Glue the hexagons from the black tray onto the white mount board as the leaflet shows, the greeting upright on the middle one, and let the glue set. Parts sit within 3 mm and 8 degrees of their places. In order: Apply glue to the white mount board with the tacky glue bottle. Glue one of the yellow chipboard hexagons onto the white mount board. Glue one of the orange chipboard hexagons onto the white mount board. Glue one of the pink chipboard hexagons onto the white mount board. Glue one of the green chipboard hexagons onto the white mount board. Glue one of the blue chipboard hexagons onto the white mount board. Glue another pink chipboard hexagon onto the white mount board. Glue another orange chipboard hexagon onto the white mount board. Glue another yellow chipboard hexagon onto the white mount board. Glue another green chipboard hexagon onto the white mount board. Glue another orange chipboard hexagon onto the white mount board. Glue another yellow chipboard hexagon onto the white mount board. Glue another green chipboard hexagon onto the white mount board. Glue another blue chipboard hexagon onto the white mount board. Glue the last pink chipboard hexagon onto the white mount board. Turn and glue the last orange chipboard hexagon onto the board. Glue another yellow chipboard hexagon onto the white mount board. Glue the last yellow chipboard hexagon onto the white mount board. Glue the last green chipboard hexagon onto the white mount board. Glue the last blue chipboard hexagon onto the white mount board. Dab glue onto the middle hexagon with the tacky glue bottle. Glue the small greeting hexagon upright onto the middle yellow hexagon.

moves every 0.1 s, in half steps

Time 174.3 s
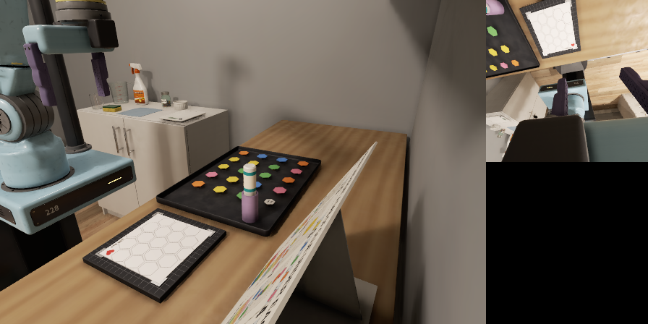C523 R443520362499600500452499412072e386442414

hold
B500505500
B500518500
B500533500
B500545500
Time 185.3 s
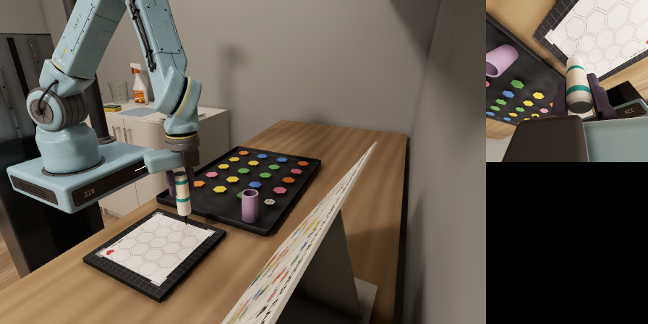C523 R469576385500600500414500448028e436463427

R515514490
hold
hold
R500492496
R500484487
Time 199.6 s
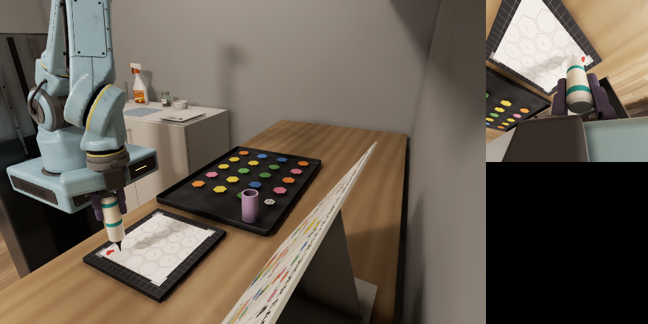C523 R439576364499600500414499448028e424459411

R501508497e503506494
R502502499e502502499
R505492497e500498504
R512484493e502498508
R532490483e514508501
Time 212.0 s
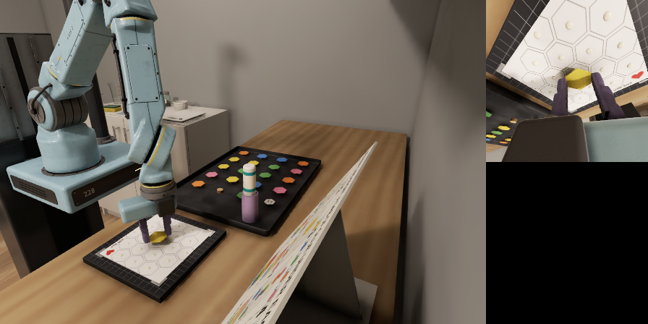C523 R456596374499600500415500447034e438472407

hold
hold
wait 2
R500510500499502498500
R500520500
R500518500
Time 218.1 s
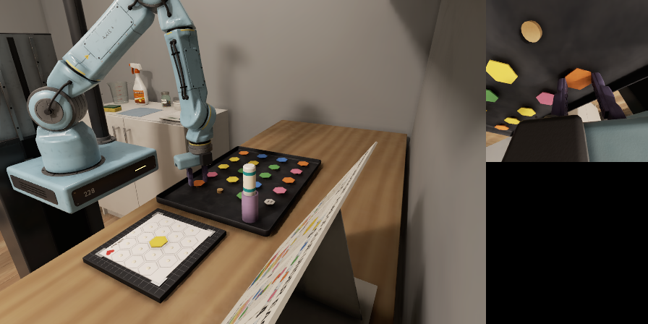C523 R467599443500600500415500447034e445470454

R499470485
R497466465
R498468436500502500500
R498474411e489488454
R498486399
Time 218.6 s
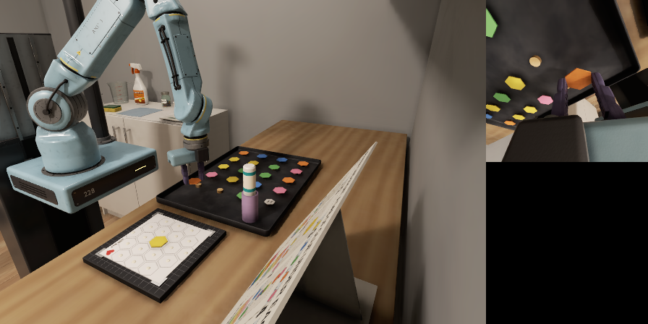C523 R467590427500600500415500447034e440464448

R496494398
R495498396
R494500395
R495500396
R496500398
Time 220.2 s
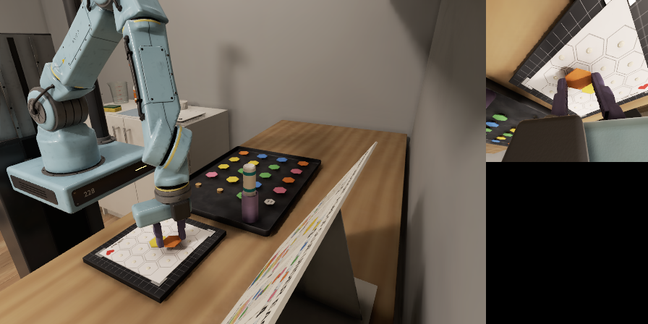C523 R464595370500600500415500448034e442475408

hold
hold
R498512501
R498520501
R500520500
R500512500
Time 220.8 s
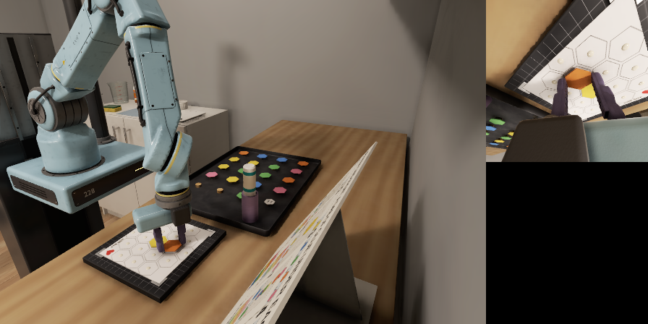C523 R464598370500600500415500448034e443477407

hold
R500502500
hold
hold
R500500500500500500504
hold
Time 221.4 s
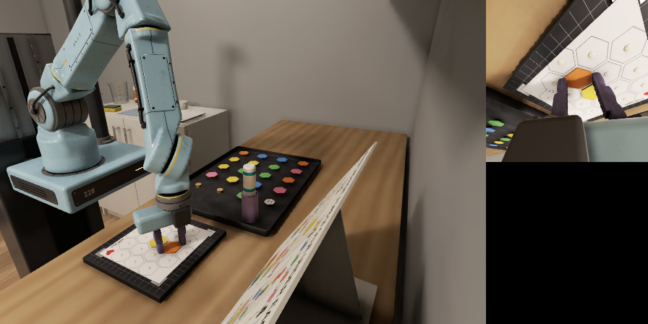C523 R464599370500600499415499448038e443477407

hold
hold
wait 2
R500492500
R502484504500500500505
R503472519
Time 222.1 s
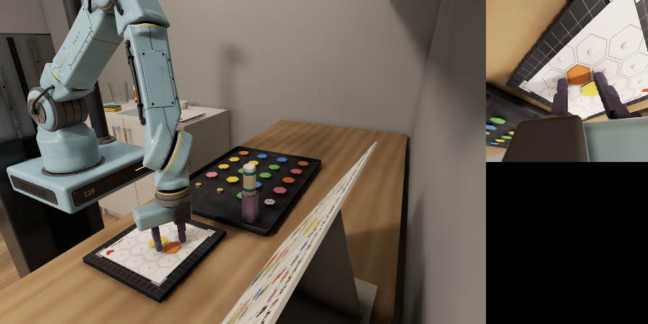C523 R464597371500600499415500448041e442476407

R505466538
R509468568
R513476593
R514486608
R513494611e506482576
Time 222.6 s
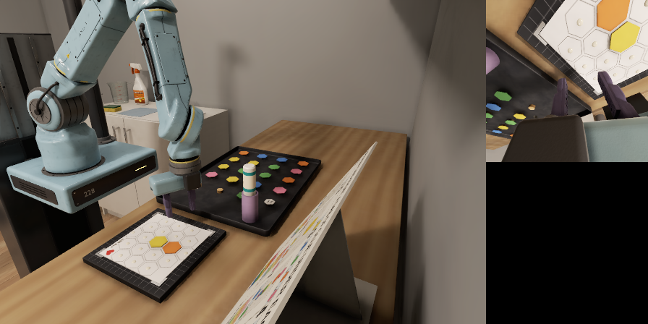C523 R467590393500600499415499448043e441468423

R514500608502498499500e508488575
R515500610e504492575
R514500608e501494574
R514500608e499496575
R515500610e498498578
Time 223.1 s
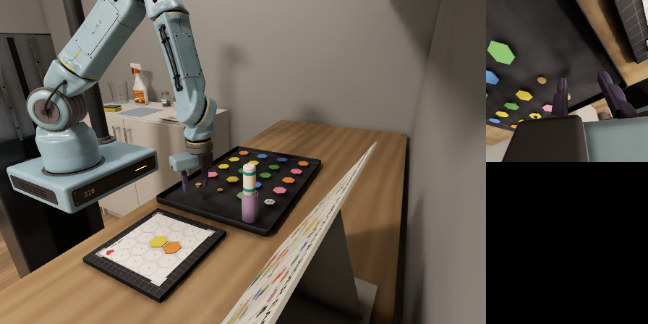C523 R471590422500600500415500447043e442466444

R516500611e495500580
R515502610
R514504608
R513510602
R511516589
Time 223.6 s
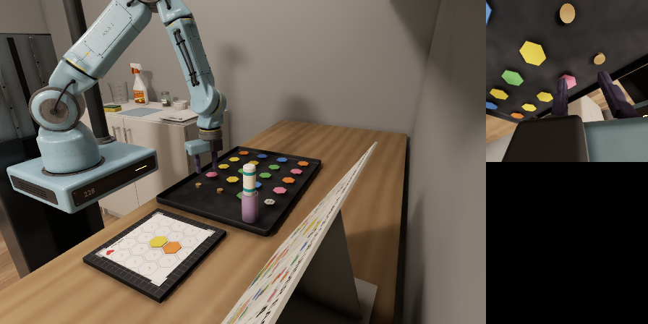C523 R475592451500600499415500447043e440467465

R510520565
R506522542
R503516519
R501506506
hold
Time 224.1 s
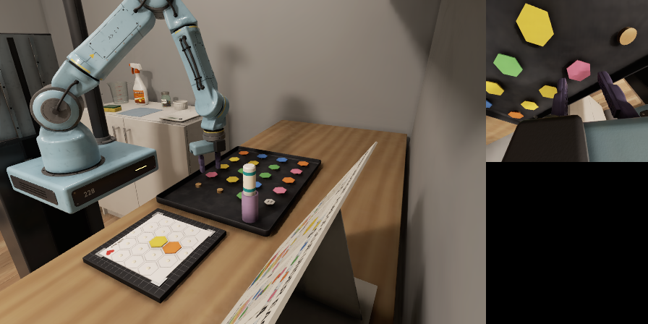C523 R476595459500600499415500447043e441471472

hold
hold
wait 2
R501512497501500502500
R503522496
R504522498
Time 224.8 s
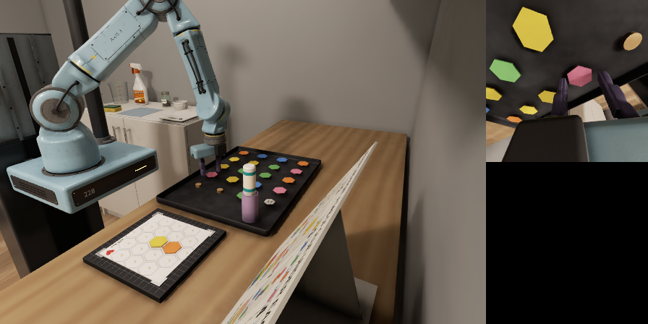C523 R476598458500600500415500447043e444473471

R500512500
R497506499
R496502497
hold
hold
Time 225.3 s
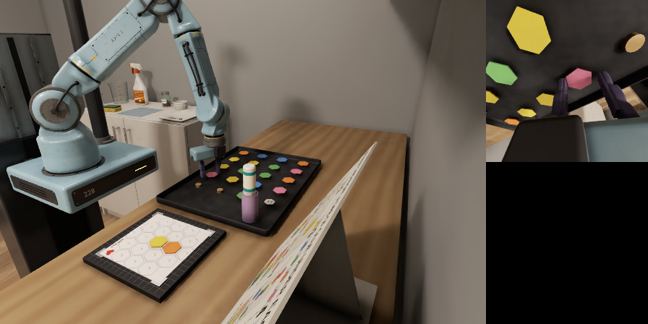C523 R476600458500600500415500447043e445474470

R500500500500500500489
hold
hold
hold
hold
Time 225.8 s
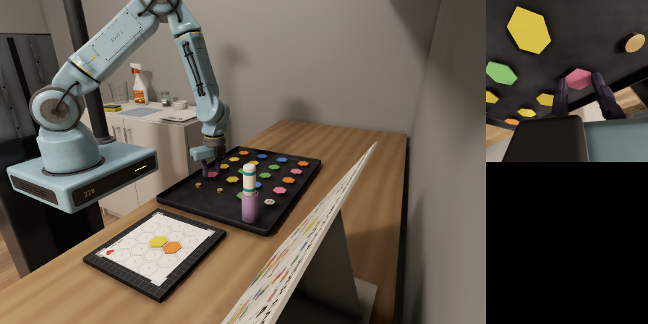C523 R476600458500600500415500447034e445474470

R500500500500500500497
hold
hold
R500490500
R501480497
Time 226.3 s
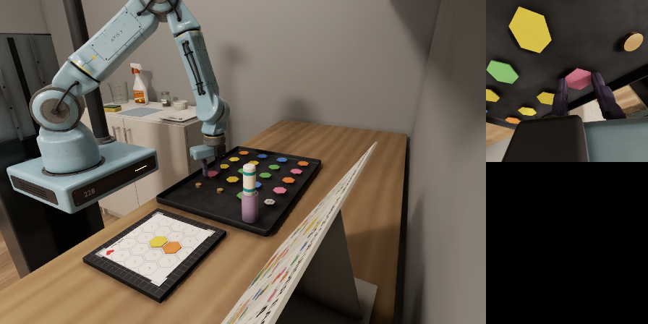C523 R476598458500600500415500447034e444473471

R499472485
R498466467
R498468436
R497474413
R498486402
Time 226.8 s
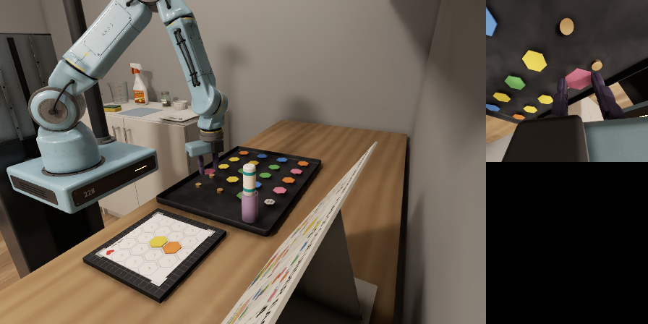C523 R475591443500600500415500447034e441467463

R497494400
R496498398
R497500400
R496500398
R496500398
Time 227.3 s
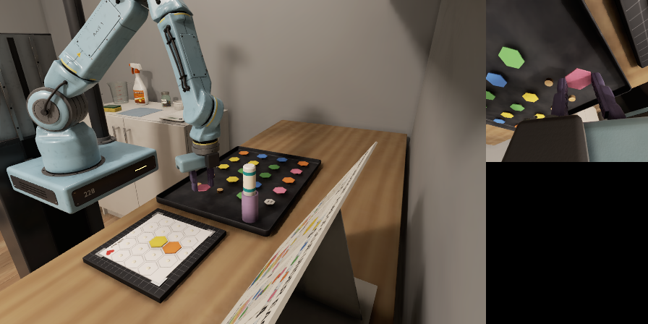C523 R474590415500600500415500447034e443467443

R496500398
R497500400
R496500398e504514444
R496500398
R498502402
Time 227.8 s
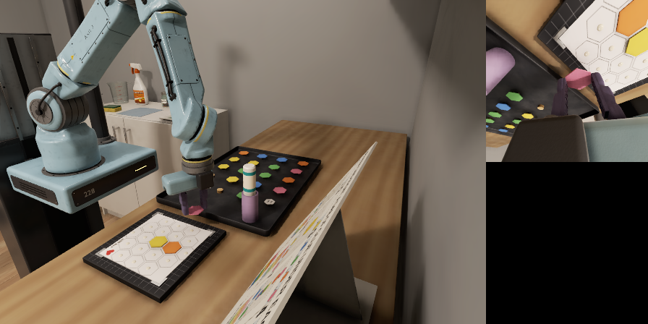C523 R473590388499600501415500447034e444471426

R497504400
R495510405499502498500
R497516418
R498520437
R498522462
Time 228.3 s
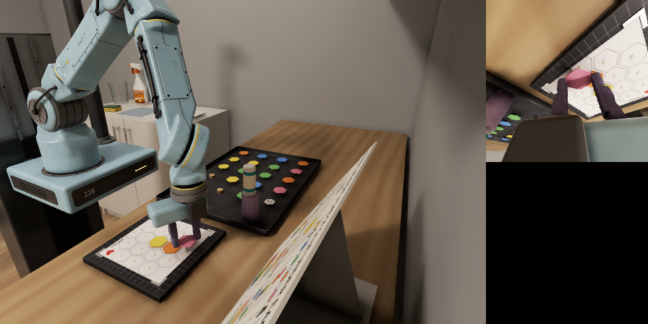C523 R472594367500600500415500448034e445478410

R501514484498500501500
R500506496
hold
hold
hold
hold
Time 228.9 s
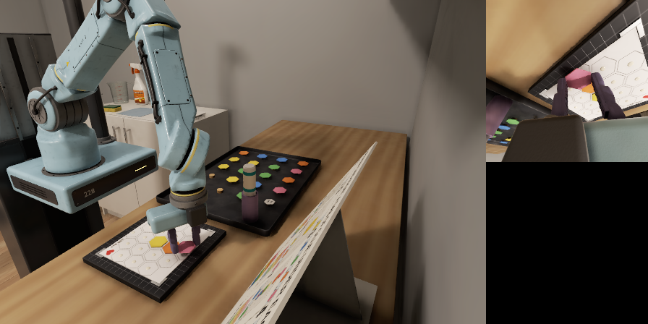C523 R472595365500600500415500448034e446480409

hold
R500510500
R499520498
R499520498
R499512498
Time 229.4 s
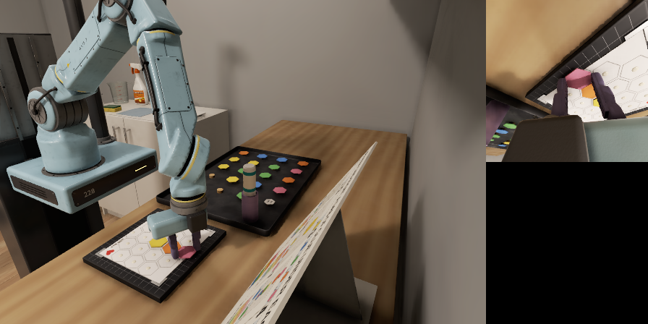C523 R472598365500600500415500448034e447482407

hold
R500502500
hold
hold
R500500500500500500504
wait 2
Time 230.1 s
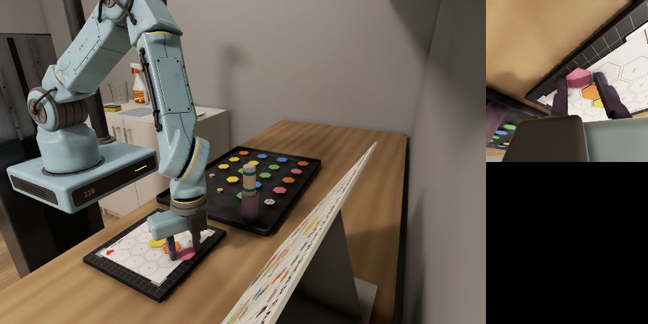C523 R472599365500600500415499448038e447482407

hold
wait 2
R500492500
R499484503500500500505
R497474515
R494468535
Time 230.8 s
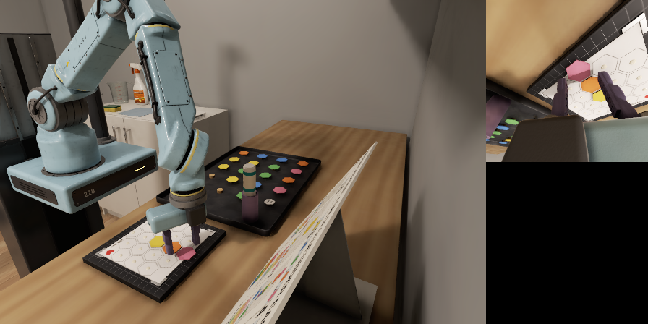C523 R472595367500600500415500448043e446479409

R494468565
R495474589
R502486598502498499500
R512494600
R523498599
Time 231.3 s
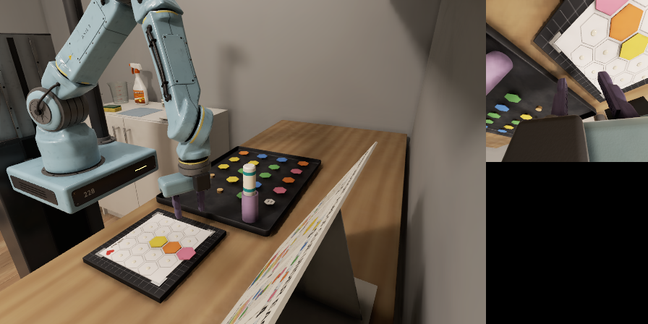C523 R473590392500600500415500447043e443470423

R534500598
R545500589
R555500586
R565502576
R572504568e528528566
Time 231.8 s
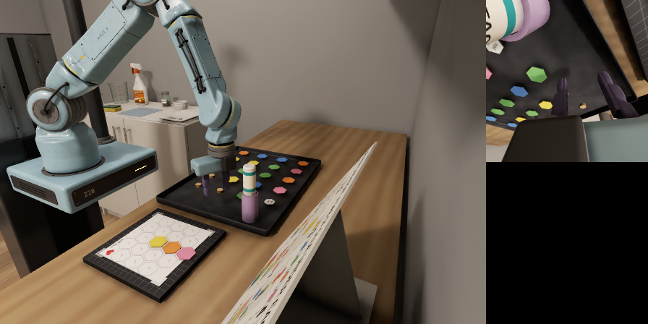C523 R485590413500600500415500447043e448472442

R574510558e530536557
R569516549500498500500
R553520531
R533520519
R515514508
